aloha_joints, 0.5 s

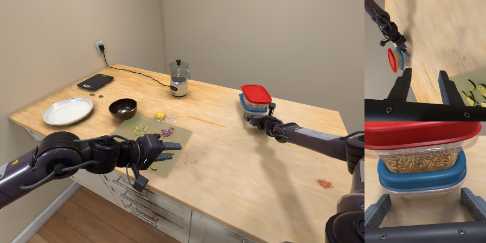R joints 58 68 -94 58 7 -11 -76, 646 -657 17, 82 -36 -44, -40 -92 0, 110. L joints 70 39 -75 118 -41 -7 156, 442 -110 190, 19 -83 -53, 12 56 -82, 42. Torso joints 786. Camera 136 -31 595, 70 -26 -66, -34 -94 0
[1.229, 0.673, -1.304, 2.052, -0.712, -0.125, 2.726, 0.38, 1.014, 1.194, -1.640, 1.016, 0.121, -0.198, -1.332, 1.00, 0.786]

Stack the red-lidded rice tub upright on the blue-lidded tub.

[1.229, 0.674, -1.304, 2.051, -0.712, -0.124, 2.725, 0.38, 1.002, 1.456, -1.630, 1.419, 0.139, -0.334, -1.370, 1.00, 0.786]
